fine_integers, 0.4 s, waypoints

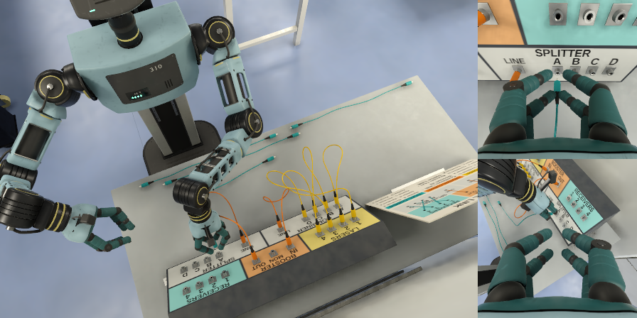R 524 -175 299, 35 61 -71, 86 -50 0, 14, tips 19 -15 131, 19 15 131, -19 14 131, -19 -15 131. L 595 8 116, 45 1 -90, 0 -100 -1, 14, tips 19 15 131, 19 -15 131, -19 -10 129, -19 10 129. Base. Camera 768 46 1075, -37 12 -92, 38 93 -3
52376,-17544,29862,-22497,-12929,-9307,1367,1857,-1501,13084,1857,1486,13116,-1857,1445,13095,-1857,-1455,13101,59517,796,11615,-30513,40,-7180,1353,1857,1517,13098,1857,-1456,13075,-1857,-977,12911,-1857,964,12935,0,0,0

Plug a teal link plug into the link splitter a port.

52353,-17540,29875,-22496,-12935,-9308,1352,1857,-1522,13091,1857,1469,13132,-1857,1482,13107,-1857,-1492,13113,59755,751,11445,-30555,52,-7128,1362,1857,1455,13140,1857,-1456,13083,-1957,-275,12610,-2057,258,12634,-7,15,2
